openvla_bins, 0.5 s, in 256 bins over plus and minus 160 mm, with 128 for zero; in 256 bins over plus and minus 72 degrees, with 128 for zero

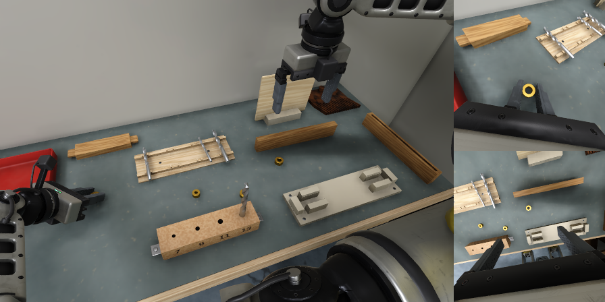R 161 -106 562, -3 67 74, 94 -23 24, 110. L -326 107 649, 29 1 96, 90 34 -27, 25. Base. Camera 577, 3 -67 -74

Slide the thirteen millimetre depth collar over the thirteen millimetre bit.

128 128 128 128 128 128 255 172 105 92 128 139 140 0 128 128 128
